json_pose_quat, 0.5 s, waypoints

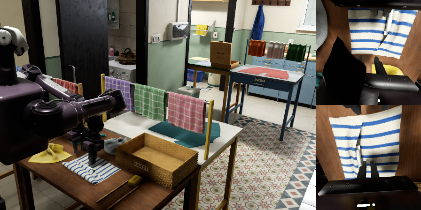R 428 5 27, -18 0 -98, 98 0 -18, 12. L 445 133 49, 0 0 -100, -100 0 0, 36. Base. Camera -409 -1050 839, 75 56 -34, 61 -79 3
{"right": {"position": [0.428, 0.005, 0.027], "rotation": [0.063, -0.703, -0.706, 0.063], "gripper": 0.012}, "left": {"position": [0.445, 0.133, 0.049], "rotation": [0.000, -0.709, 0.705, 0.001], "gripper": 0.036}, "base": [0.000, 0.000, 0.000]}

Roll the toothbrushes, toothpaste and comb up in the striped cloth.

{"right": {"position": [0.427, 0.007, 0.018]}, "left": {"position": [0.447, 0.135, 0.047]}}
